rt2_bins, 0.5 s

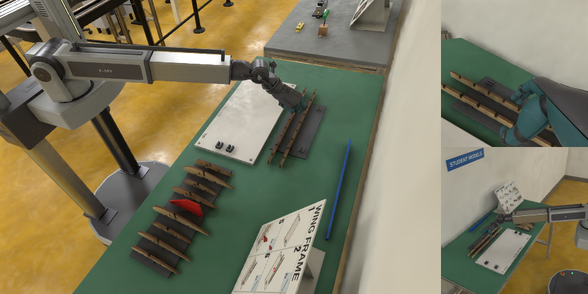R 850 321 62, 2 27 -96, 100 -6 1, 55, tips 15 12 122, 24 82 123, 6 82 123, -9 32 79, -18 32 71. Base. Camera 1014 -538 794, -36 57 -74, 90 41 -12

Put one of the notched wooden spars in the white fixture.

0 128 128 117 128 128 128 181 128 136 128 128 119 128 128 119 128 128 128 128 128 128 128 128 128 128
